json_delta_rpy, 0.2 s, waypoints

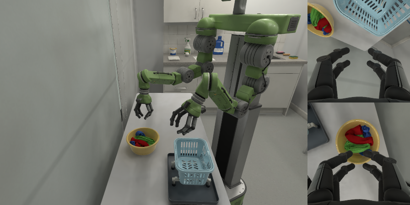R 570 -124 224, 14 14 -98, 68 -73 -1, 24, tips 19 -22 145, 18 18 144, -18 18 144, -18 -18 144. L 521 214 331, 53 -8 -84, -1 99 -10, 44, tips 18 30 147, 18 -30 146, -18 -30 146, -18 30 146. Base. Camera 904 804 821, -36 -82 -45, -91 41 -2

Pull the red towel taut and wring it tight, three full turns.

{"right": {"position": {"x": 50.0, "y": 48.2, "z": -71.8}, "rotation": {"roll": 14.4, "pitch": -2.7, "yaw": -45.0}, "grip": 0.29, "thumb": {"thumb_x": 0.0, "thumb_y": -4.6, "thumb_z": 1.3}, "index": {"index_x": 0.0, "index_y": 7.4, "index_z": 1.8}, "middle": {"middle_x": 0.0, "middle_y": 7.8, "middle_z": 2.1}, "ring": {"ring_x": 0.0, "ring_y": -7.8, "ring_z": 1.8}}, "left": {"rotation": {"roll": -0.2, "pitch": 0.0, "yaw": 0.0}, "thumb": {"thumb_x": 0.0, "thumb_y": 0.3, "thumb_z": 0.2}, "index": {"index_x": 0.0, "index_y": -0.3, "index_z": -0.1}, "middle": {"middle_x": 0.0, "middle_y": -0.3, "middle_z": -0.1}, "ring": {"ring_x": 0.0, "ring_y": 0.3, "ring_z": 0.1}}, "base": {"forward": 0.1, "left": 0.4, "turn_left": 0.0}}
